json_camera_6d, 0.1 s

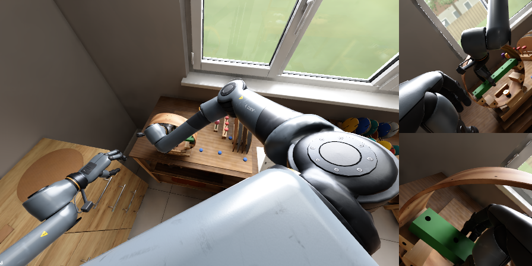R -185 6 782, 2 50 87, 15 -86 49, 49, tips 16 14 123, 26 79 125, 6 80 125, -16 80 122. L -342 134 569, 15 20 97, -32 94 -14, 34, tips 17 -22 123, 26 -72 124, 6 -72 124, -13 -40 67. Base. Head -25 56. Camera 816, 0 -56 -83
{"right": {"position": [-0.185, 0.006, 0.782], "rotation": [-0.989, -0.118, 0.092, 0.148, -0.860, 0.488], "gripper": 0.049, "thumb": [0.016, 0.014, 0.123], "index": [0.026, 0.079, 0.125], "middle": [0.006, 0.080, 0.125], "ring": [-0.016, 0.080, 0.122]}, "left": {"position": [-0.342, 0.134, 0.569], "rotation": [0.935, 0.288, -0.205, -0.319, 0.937, -0.143], "gripper": 0.034, "thumb": [0.017, -0.022, 0.123], "index": [0.026, -0.072, 0.124], "middle": [0.006, -0.072, 0.124], "ring": [-0.013, -0.040, 0.067]}, "base": [0.000, 0.000, 0.000], "head": [-0.435, 0.974]}

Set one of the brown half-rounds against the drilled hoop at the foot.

{"right": {"position": [-0.185, 0.006, 0.782], "rotation": [-0.989, -0.118, 0.092, 0.148, -0.860, 0.488], "gripper": 0.059, "thumb": [0.017, 0.009, 0.123], "index": [0.027, 0.083, 0.125], "middle": [0.006, 0.084, 0.125], "ring": [-0.016, 0.084, 0.121]}, "left": {"position": [-0.342, 0.134, 0.569], "rotation": [0.935, 0.288, -0.205, -0.320, 0.937, -0.143], "gripper": 0.034, "thumb": [0.016, -0.022, 0.123], "index": [0.026, -0.073, 0.124], "middle": [0.006, -0.072, 0.124], "ring": [-0.013, -0.040, 0.067]}, "base": [0.000, 0.000, 0.000], "head": [-0.434, 0.974]}
